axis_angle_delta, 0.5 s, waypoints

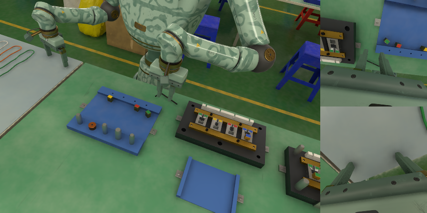R 359 -310 13, 0 0 -100, 0 -100 0, 110. L 316 261 126, 0 1 -100, 20 -98 -1, 30. Base. Camera 794 529 644, -59 -35 -73, -60 80 11

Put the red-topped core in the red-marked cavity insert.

right position: 0.0 0.0 0.0; rotation: 0.96 -0.28 0.05 0.1
left position: 3.2 -9.3 -4.5; rotation: -0.84 -0.52 -0.16 0.5
base: 0.0 0.0 0.0
